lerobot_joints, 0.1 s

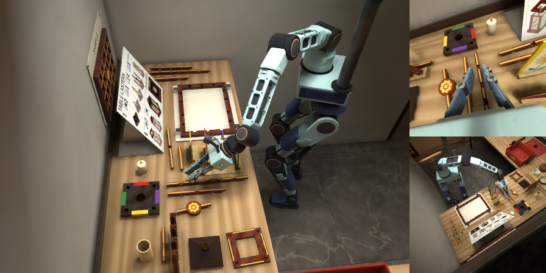R joints -60 65 17 64 98 -44 103, 451 663 66, 68 26 -69, 35 -94 -1, 23. Torso joints 370. Base. Camera 203 1422 1173, 16 -65 -74, -97 -24 0
{"j1.pos": -59.7, "j2.pos": 65.4, "j3.pos": 17.1, "j4.pos": 64.2, "j5.pos": 98.0, "j6.pos": -44.0, "j7.pos": 102.6, "grip.pos": 17, "t1.pos": 369.6, "forward.pos": 0.0, "left.pos": 0.0, "turn_left.pos": 0.0}

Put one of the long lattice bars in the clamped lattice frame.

{"j1.pos": -59.7, "j2.pos": 65.7, "j3.pos": 17.1, "j4.pos": 63.9, "j5.pos": 98.0, "j6.pos": -44.0, "j7.pos": 102.6, "grip.pos": 17, "t1.pos": 369.5, "forward.pos": 0.0, "left.pos": 0.0, "turn_left.pos": 0.0}
